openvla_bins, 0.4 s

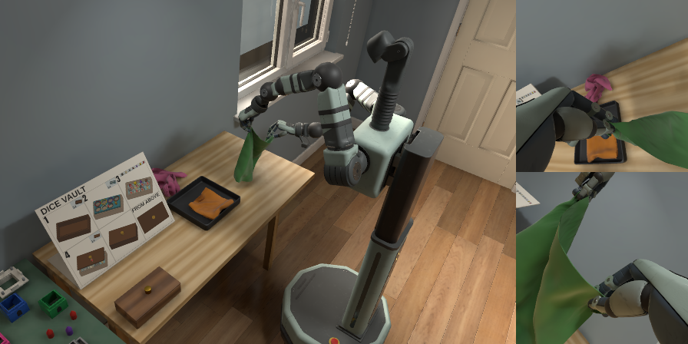R 51 -155 1829, -77 48 42, -63 -69 -36, 0, tips 12 36 105, 19 41 105, 2 39 106, -10 38 102. L -35 -174 1665, 10 71 70, 99 -1 -14, 0, tips 13 -40 104, 22 -43 106, 2 -39 105, -8 -36 47. Base. Camera 1194, 8 -78 -62

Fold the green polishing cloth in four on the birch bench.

128 129 128 126 129 127 0 128 128 128 128 128 128 128 128 128 128 128 128 128 128 128 128 128 128 0 128 128 128 128 128 128 128 128 128 128 128 128 128 128 128
